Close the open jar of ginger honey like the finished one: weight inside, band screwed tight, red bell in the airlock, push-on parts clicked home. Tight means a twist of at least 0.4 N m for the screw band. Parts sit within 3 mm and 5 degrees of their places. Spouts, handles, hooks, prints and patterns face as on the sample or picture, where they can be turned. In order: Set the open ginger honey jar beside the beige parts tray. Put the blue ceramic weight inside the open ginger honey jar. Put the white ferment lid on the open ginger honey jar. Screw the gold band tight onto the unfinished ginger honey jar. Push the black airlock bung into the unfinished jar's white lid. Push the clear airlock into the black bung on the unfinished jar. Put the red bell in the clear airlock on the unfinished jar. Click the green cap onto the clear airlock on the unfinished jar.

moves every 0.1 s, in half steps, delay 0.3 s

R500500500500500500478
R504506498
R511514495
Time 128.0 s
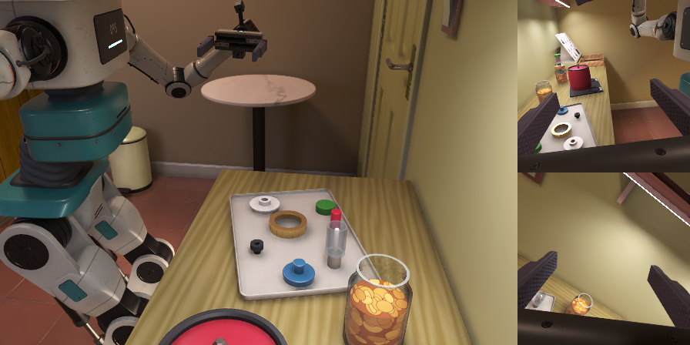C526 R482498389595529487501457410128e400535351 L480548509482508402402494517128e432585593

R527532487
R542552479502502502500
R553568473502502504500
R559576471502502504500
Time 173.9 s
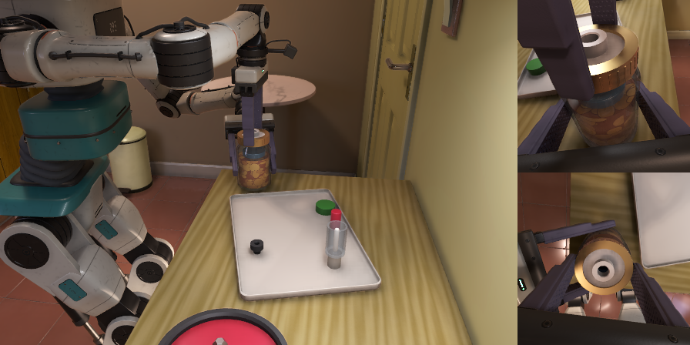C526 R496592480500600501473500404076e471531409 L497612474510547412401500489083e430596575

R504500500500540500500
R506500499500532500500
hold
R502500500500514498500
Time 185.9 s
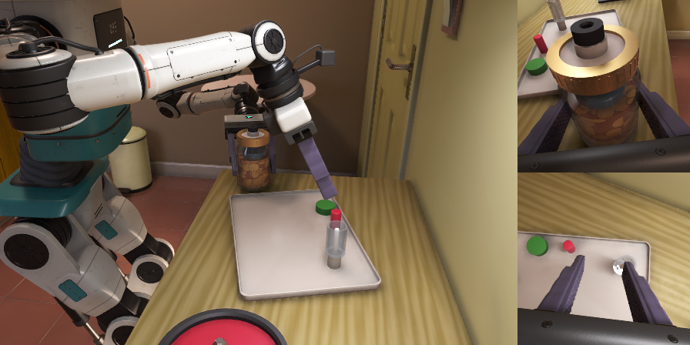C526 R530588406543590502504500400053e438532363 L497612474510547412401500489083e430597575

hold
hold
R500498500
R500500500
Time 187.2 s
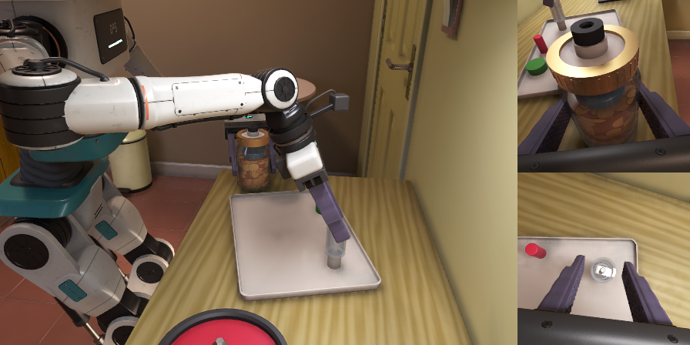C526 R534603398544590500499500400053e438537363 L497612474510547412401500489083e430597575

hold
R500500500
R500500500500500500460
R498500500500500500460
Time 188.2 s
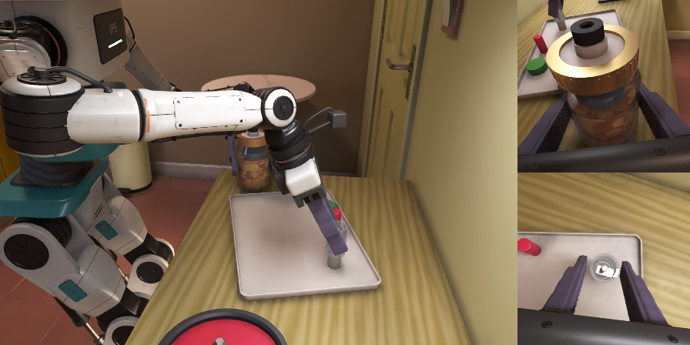C526 R534608398544590500499500400036e438538363 L497612474510547412401500489083e430597575

R500494500
R500482500
R500458500
R500434502500496500500
R493426521500490502500
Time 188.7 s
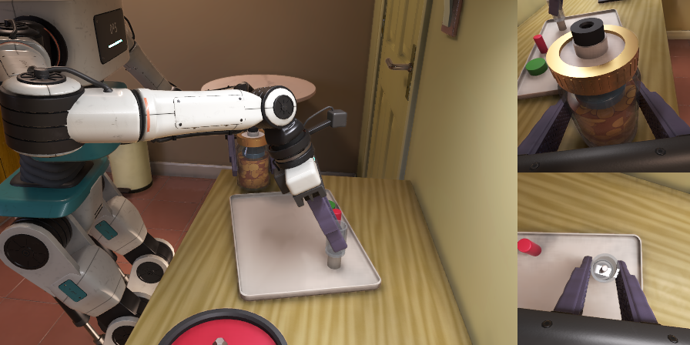C526 R534608398544590500499500400033e438538363 L497612474510547412401500489083e430597575

R478434551500486502500
R467448577498486500500e506478503
R461460589500486500500e511480509
R459466596500484500500e518486512
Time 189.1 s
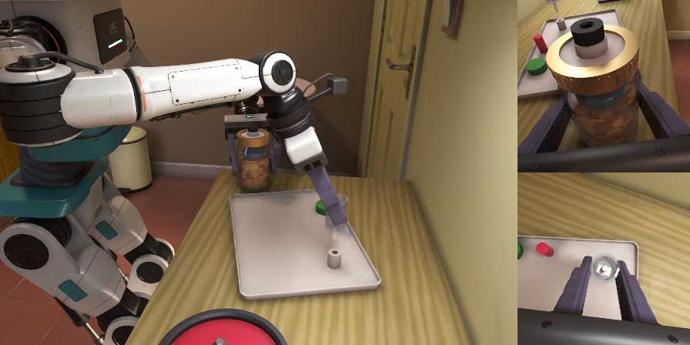C526 R533594401544590502504500400033e437535363 L497612474510547412401500489083e430597575

R457468596500484502500e520488514
R459466596500486502500e529484523
R457468596500486502500e529482523
R457468596500484500500
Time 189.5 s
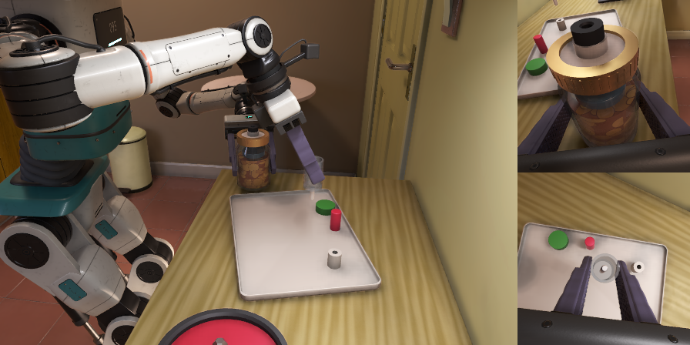C526 R524585421544590506515499401033e440531364 L497612474510547412401500489083e430596575

R457466596502484500500
R457468596502486502500
R459466596500486502500
R457468596500484500500
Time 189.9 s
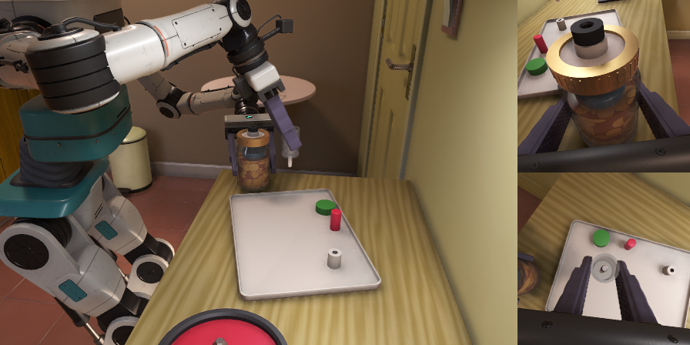C526 R515578441543590511526499403033e446527370 L497612474510547412401500489083e430597575

R457470596500484500500
R459476592500486500500e537474556
R462486585502488500500e533480558
R468494570502490500500e523484543
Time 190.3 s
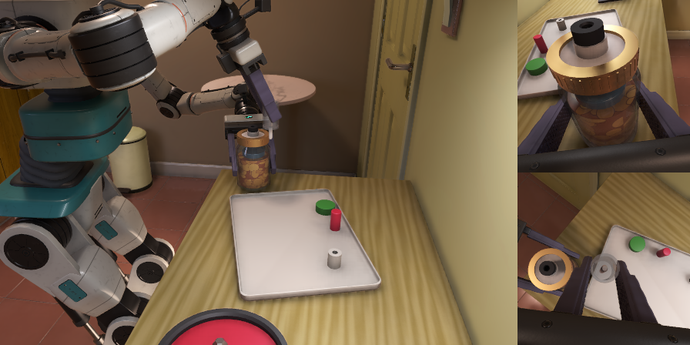C526 R506570462541590516537499407033e455523379 L497612474510547412401500489083e430597575

R480502547502492502500e516494532
R489502524
R495502509500498500500
R500500502
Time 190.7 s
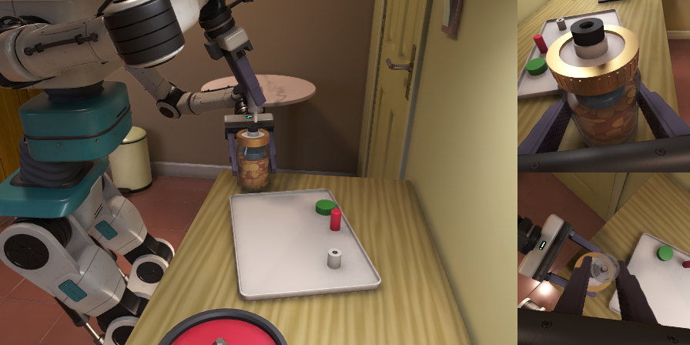C526 R498568479540590519544499410033e463518391 L497612474510547412401500489083e430597575

hold
hold
hold
R500508498
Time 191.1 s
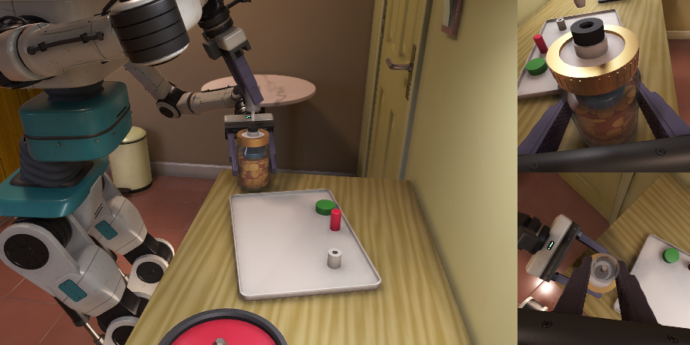C526 R497568481539590520545500411033e464518394 L497612474510547412401500489083e430597575

R498516496
R498520498
R500520498
R500524500
R500528500
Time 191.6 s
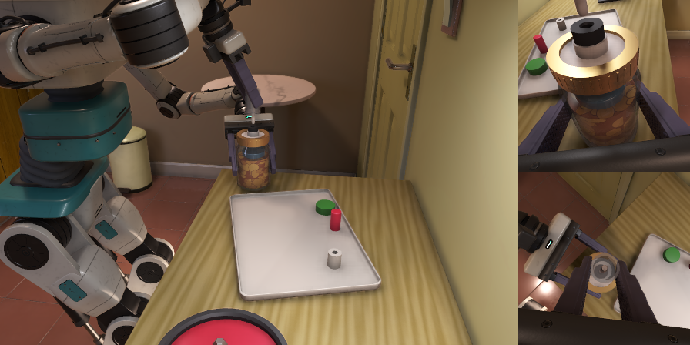C526 R497570481539590520545500411033e464519393 L497612474510547412401500489083e430597575

R500528500
R500526500
R500522500
R500520500
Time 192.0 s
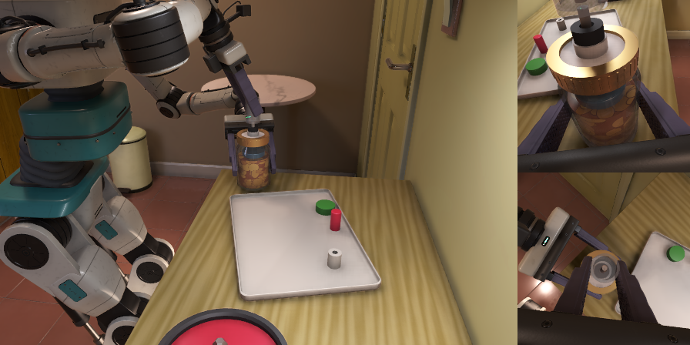C526 R497576481539590520546500411033e464522393 L497612474510547412401500489083e430597575

R500528498
R500534498
hold
hold
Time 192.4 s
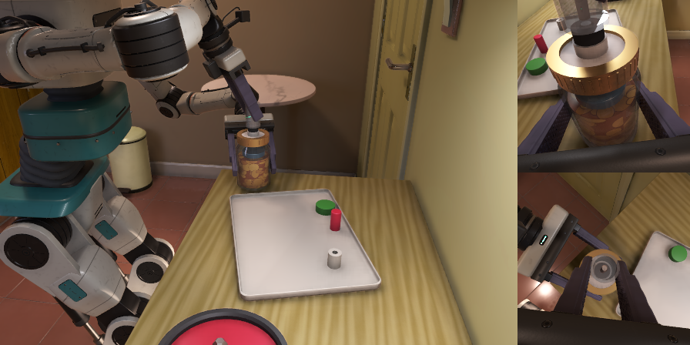C526 R497578481540589520545500411033e464524393 L497612474510547412401500489083e430596575

hold
R502524498
R502516498
R502508498
R500500498498500502519
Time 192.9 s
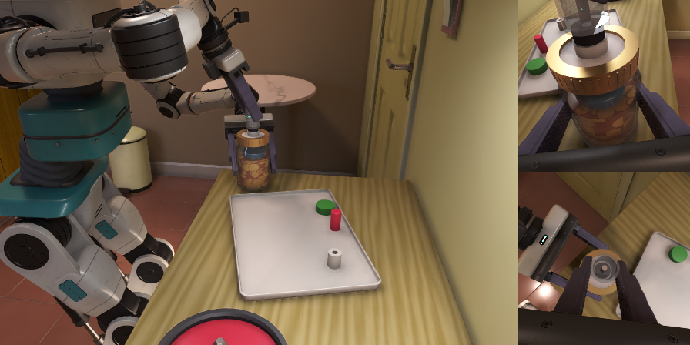C526 R497578481541589521545500411033e464524392 L497612474510547412401500489083e430596575

R500498498
hold
hold
hold
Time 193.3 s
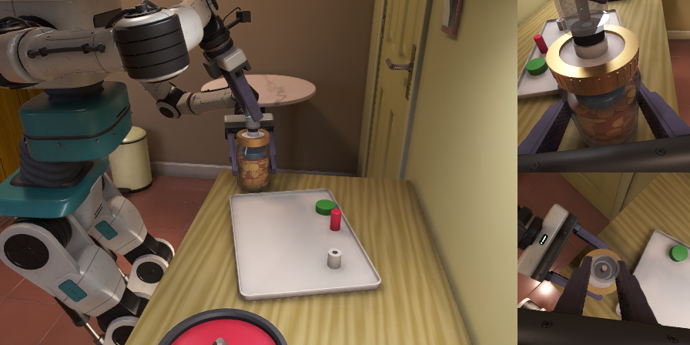C526 R497578481539590520545500411033e464524393 L497612474510547412401500489083e430597575

hold
R500498502
R500486502
R500470500
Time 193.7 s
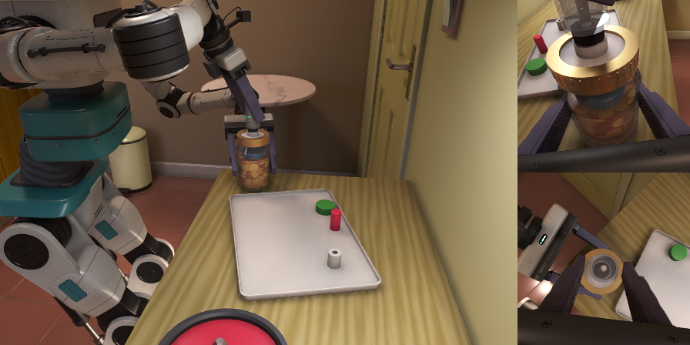C526 R497578481539590520545500411052e464524393 L497612474510547412401500489083e430597575

R500446498500502500500
R505426495500506500484
R525438473500510500500
R544464446500512500500e480486470
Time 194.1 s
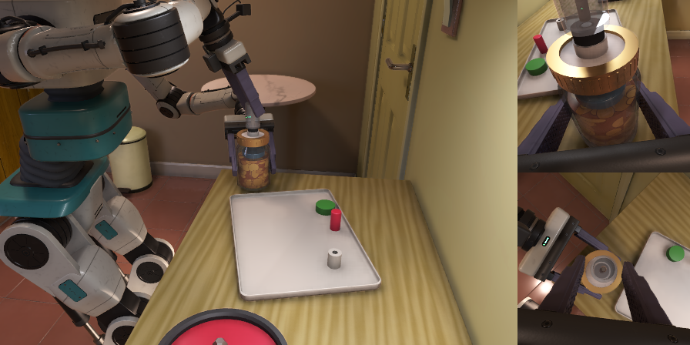C526 R497573481539590520545500411052e464522393 L497612474510547412401500489083e430597575

R559498426500512500500e474504455
R567522419500512500500
R568536417500512500500
R566538417500512498500
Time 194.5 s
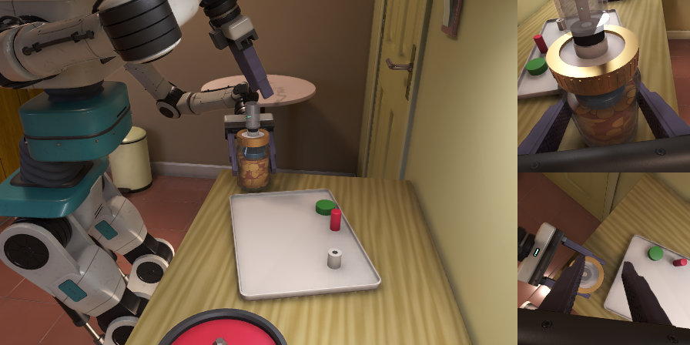C526 R504562473540590517539500408046e462517391 L497612474510547412401500489083e430597575

R565544419500512498500
R563552424500512498500
R558562428500512500500
R554570431500512500500
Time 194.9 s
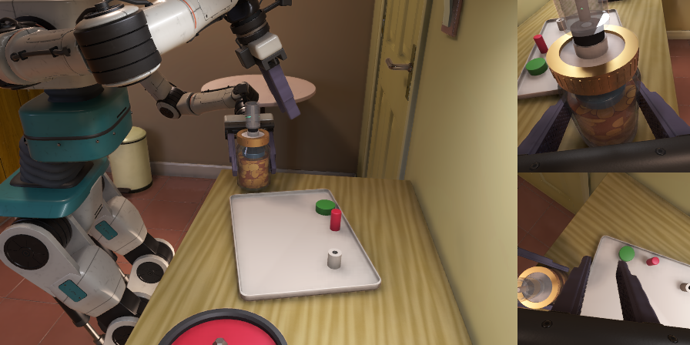C526 R518570455542590514530500405036e456522381 L497612474510547412401500489083e430597575

R550576435500512498500
R545580444500510498500
R540580451498510498500
R533574458500510500500e500520500
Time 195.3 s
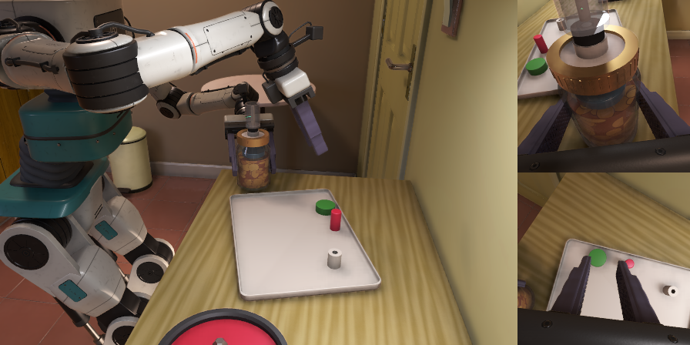C526 R531584439542590510522501402036e453529376 L497612474510547412401500489083e430597575

R523554471500506500500e502514504
R516532482500504498500
R507516493
hold
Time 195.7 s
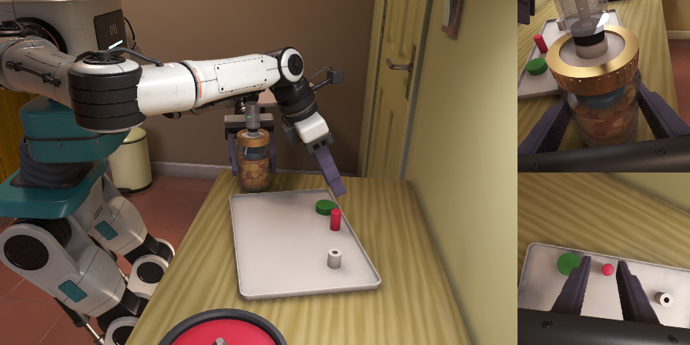C526 R539601429543590507515500401036e453536375 L497612474510547412401500489083e430597575

hold
hold
hold
R500506500
R500514500
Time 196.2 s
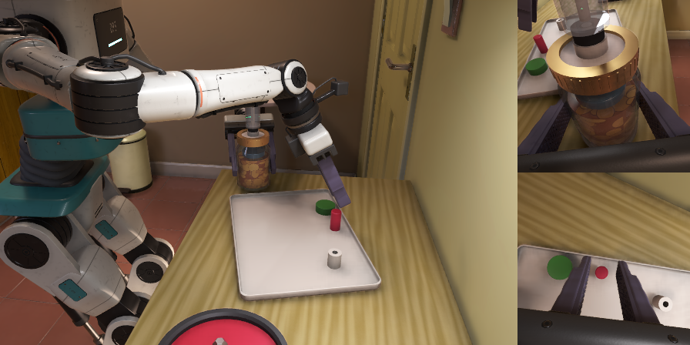C526 R540604428544590506514500401036e453538376 L497612474510547412401500489083e430596575

R502524500
R502530500
R500528502
R500520502
hold
